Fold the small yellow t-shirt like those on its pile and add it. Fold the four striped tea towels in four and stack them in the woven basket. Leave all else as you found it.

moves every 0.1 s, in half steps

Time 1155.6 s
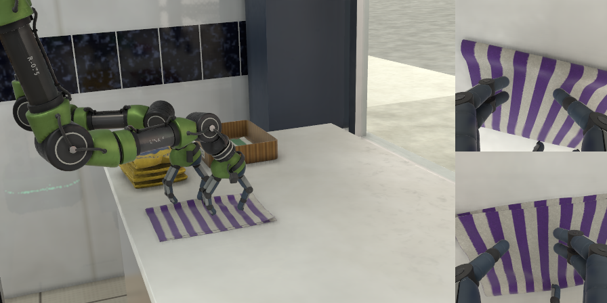C518 R491652594492599506404494472060t500461645i512538647m488538646e407588538 L465654620497599485592508537060t500539645i512462647m488462647e365589632

R459516464499494488500 L560516543519514493500
R470512473497496490500 L542512532
R481506485498498494500
R492502494
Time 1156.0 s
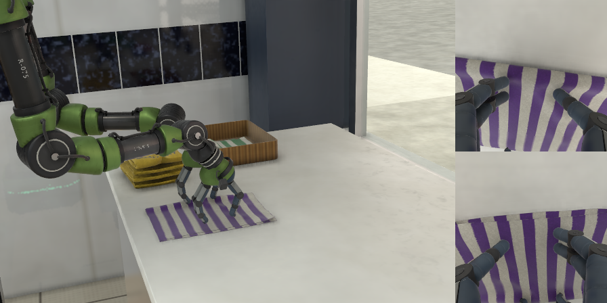C518 R486655589497600505405498470060t500461645i512538647m488538646e400589533 L473656626499600493595503532060t500539645i512462647m488462647e372589632

hold
hold
hold
R498504499 L498502501501500498500
R496510499
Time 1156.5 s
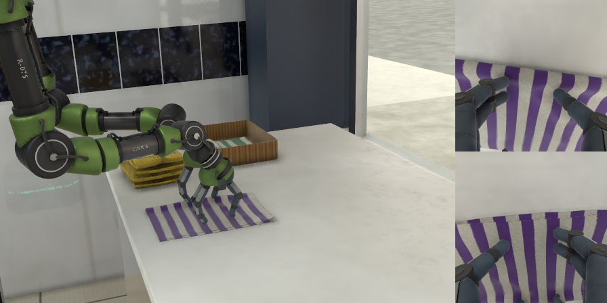C518 R486655589497600505405499470060t500461645i512538647m488538646e400589533 L474656626499600494595503532060t500539645i512462647m488462647e372589632

R496514499 L498506501
R494516500 L500506500501502498500
hold
L500502500501500498500
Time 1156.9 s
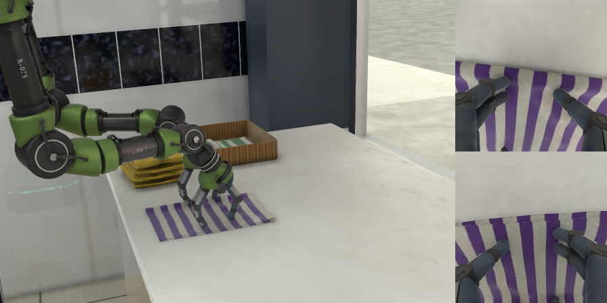C518 R486657589497600505405499470060t500461645i512538647m488538646e400589533 L474657627501600494595501531060t500539645i512462647m488462647e371589632

L498500501
R498500499
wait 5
R499498498
hold
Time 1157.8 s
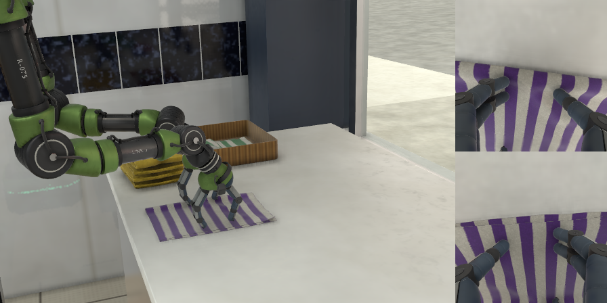C518 R485657589497600505405499470060t500461645i512538647m488538646e399589532 L474657627501600495595501532060t500539645i512462647m488462647e371589632

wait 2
R498500501
R498504501 L498504501
R498508501 L498508501
R498512501 L498512501
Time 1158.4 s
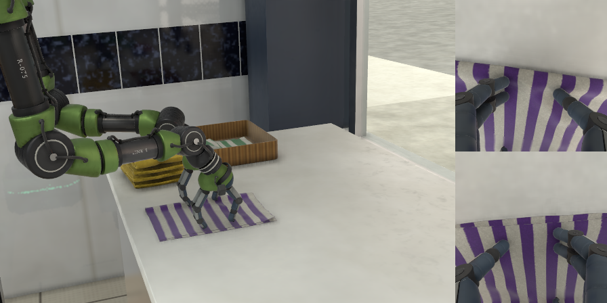C518 R486658589497600505405499470060t500461645i512538647m488538646e400589533 L474658627501600495595501532060t500539645i512462647m488462647e371589632

R498514501499500498500 L498512499
R498514501 L498514499
R498498501500500500500 L498498501
Ri500499500 L498498501
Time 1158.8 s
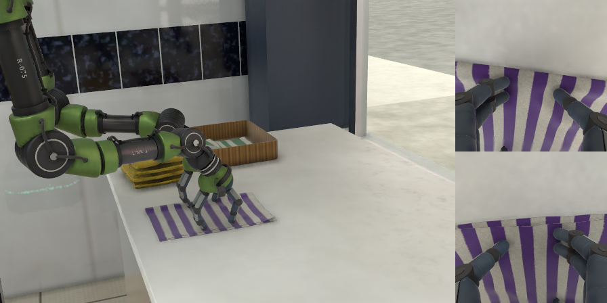C518 R485659589497600504405499470060t500461645i512538646m488538646e400589533 L474659627501600495595501532060t500539645i512463646m488462647e372589632

hold
Li500499500
hold
hold
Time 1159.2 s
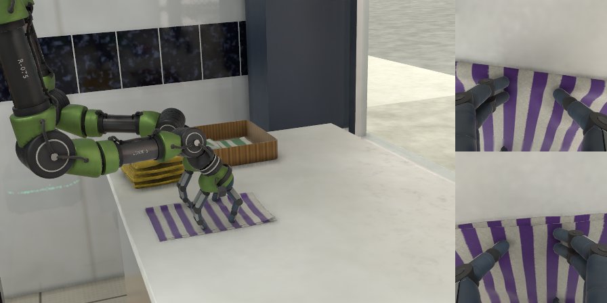C518 R486659589497600505405498470060t500461645i512538646m488538646e400589533 L474659627501600495595501532060t500539645i512462646m488462647e371589632

hold
R498502499499500498500 L499500498
R500504500 L499504498
R498506501 L499506498
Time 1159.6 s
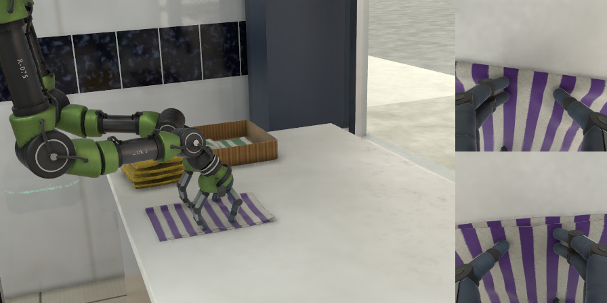C518 R486659589497600504405499470060t500461645i512538646m488538646e400589533 L474659627501600495595501532060t500539645i512462646m488462647e371589632

R498508501 L498508499
Ri500500501 Li500500501
hold
hold
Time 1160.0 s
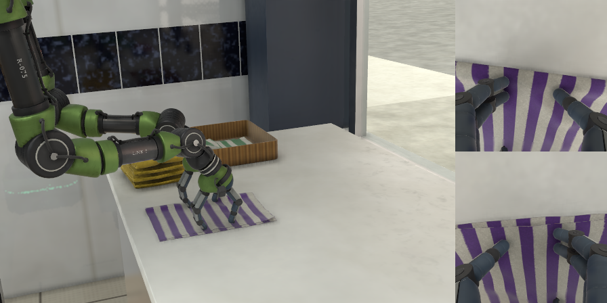C518 R486659589497600504405499469060t500461645i512538646m488538646e400589533 L474659627501600495595501532060t500539645i512462646m488462647e372589632

R499506498t500505500i500495501m500495500 L498506501500500500500t500495500i500505501m500505500
hold
R498504499 Lt500495500
Rt500505500m500495500 Lt500495500i500505500m500505500
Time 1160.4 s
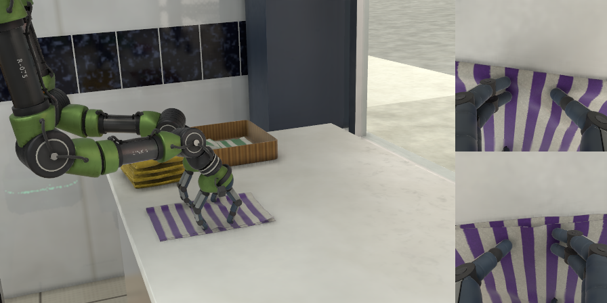C518 R485659589497600504405498470053t500465645i512536646m488534646e400589533 L474659627500600495595501532053t500535645i512464646m488466647e372589632

Rt500505500i500495500m500495500 Lt500495500i500505500m500506500
L498504501t500495500
Rt500505500i500495500m500495500 Lt500495500i500505500m500506499
Rt500505500m500495500 L498506499t500495500m500506500
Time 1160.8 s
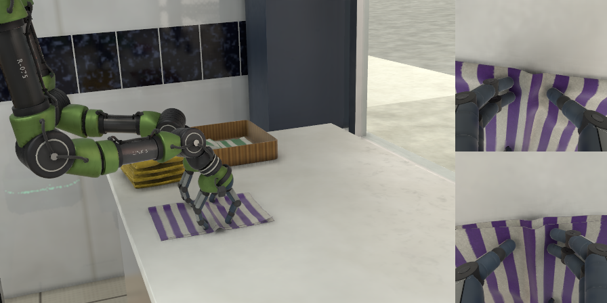C518 R485659589497600504405499470043t500471645i512534646m488529646e400589533 L474659627501600495595501532042t500530645i512469646m488472647e372589632

Ri500496501 Lt500495500i500504501m500506500
Rt500504500i500496501m500495500 Lt500495500i500504501m500505500
Rt500504500i500496501m500496500 Lt500495500i500504501m500506500
Rt500504500i500496500m500496500 L496504501t500495500i500504501m500506500
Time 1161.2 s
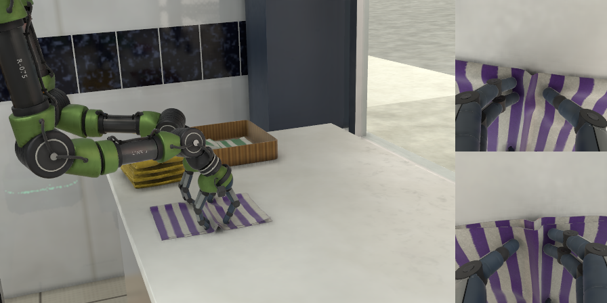C518 R485659589497600504405499470035t500476645i512531646m488524646e400589533 L474659627501600495595501532032t500524645i512473646m488477647e372589632

Rt500504500i500496500m500496500 Lt500495500i500504500m500505500
Rt500504500i500496500m500496500 Lt500495500i500504500m500506500
Rt500504500i500496501m500496500 L498506501t500495500i500504500m500506500
Rt500504500m500496500 Lt500495500i500504501m500506500
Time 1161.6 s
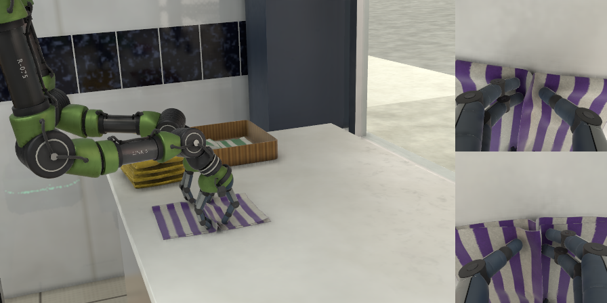C518 R485659589497600504405499470026t500480645i512527646m488519646e400589533 L474659627501600495595501532021t500518645i512477646m488483647e372589632

Rt500504500i500497501m500496500 Lt500495500i500504501m500506500
Rt500504500i500496500m500496500 Lt500495500i500503501m500506500
R500506500t500504500m500495500 Lt500495500i500504501m500506500
Rt500504500i500496500m500495500 L498504501t500495500i500504501m500506500
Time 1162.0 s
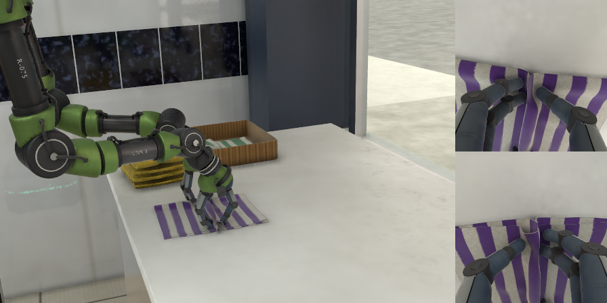C518 R485659589497600504405499470018t500484645i512524646m488515647e400589533 L474659627501600495595501532013t500514646i512481647m488487648e372589632

Rt500504500i500497501m500495500 Lt500494499i500505500m500507499
Rt500504500m500495500 Lt500494500i500505500m500508499
Rt500505500i500497501m500495500 Lt500494500i500505500m500507499
Rt500505500i500497501m500494500 Lt500499499i500505500m500507499
Rt500503500i500496501m500493500 Li500506500m500503499
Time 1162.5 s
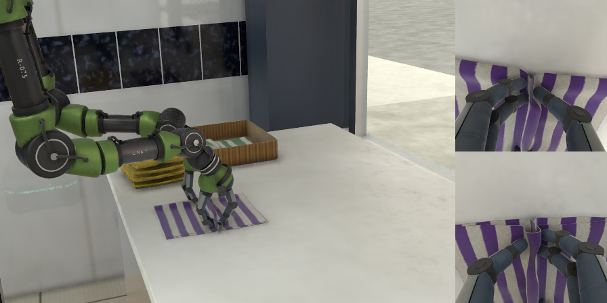C518 R486659589498600504405499470012t500487646i512521646m488512648e400589533 L474659627501600495595501532006t500511647i512485647m488492648e372589632

R498506499t500501499i500496500m500498499 Li500507499
R498506499i500495500 Lt500498499
Ri500495500 Li500501499m500503498
R499504498 L498504501t500488495i500508497m500510496
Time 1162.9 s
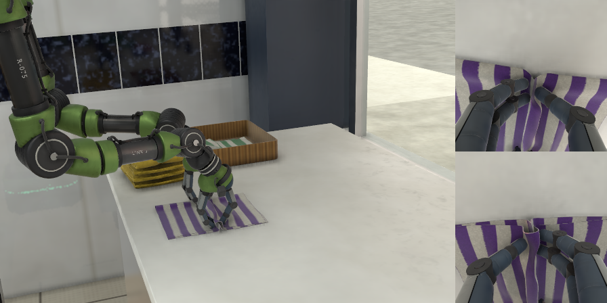C518 R486659589498600504405499470012t500486646i512518646m488512647e400589533 L474659627501600495595501532005t500513646i512488647m488493647e372589632

Ri500501500m500498499 Lt500480490i500514494m500517492
Rt500511495i500494498m500491496 Lt500475486i500519491m500521489
Rt500520490i500487495m500484493 L496504499t500476487
R498504499t500525487i500482493m500480491 Li500516492m500519490
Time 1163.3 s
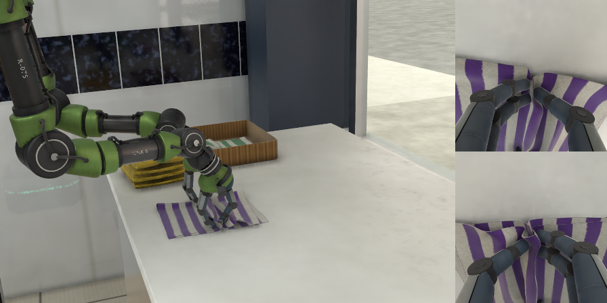C518 R486659589498600504405499470004t500491644i512513645m488510646e400589533 L474659627501600495595501532001t500511645i512490645m488495646e372589632

R498504499i500485494 L496504501
Rt500520489 L496506501i500516493
hold
R498506499
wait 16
R499504498
hold
hold
R498506499 L496506501
hold
hold
hold
hold
hold
hold
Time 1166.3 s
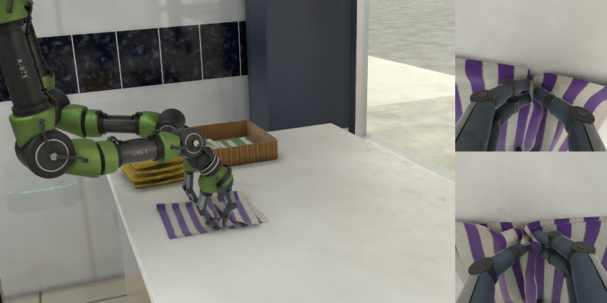C518 R486659589498600505405499470002t500492644i512511644m488510646e400589533 L474659627501600495595500532001t500511645i512490645m488495646e372589632

R499504498
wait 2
R498486499 L496488501
R498468499500502500500 L496470499
R496452501i500490496 L496452499
R496442501 L496442499
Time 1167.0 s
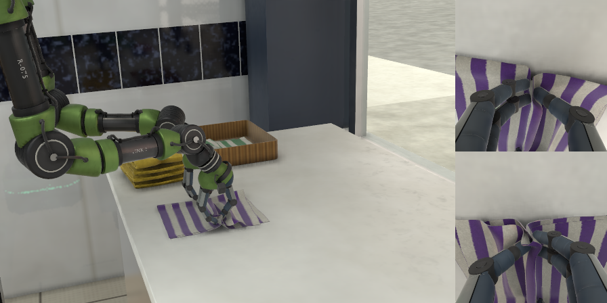C518 R486656589497600505405499470001t500492643i512510644m488510646e399589532 L474656627501600495595501532001t500511645i512490646m488495646e371589632

R494438502 L496438499
R496436501501502498500 L498438499
R498438501 L498438499
R500438500501502496500 L500438500501498498500
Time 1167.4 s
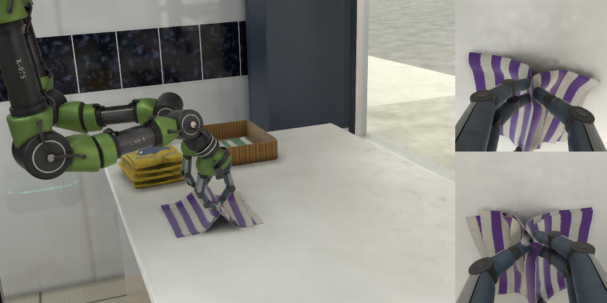C518 R485646589498600505404500471001t500492643i512510644m488511646e398589532 L473647627501600495595501532001t500511645i512490646m488495646e370589632

R500438500501502496500 L500438500
R498438501501502496500 L498440501501498496500
R498438499501502496500 L498440499501498496500
R498438499501502496500 L498440499501498496500
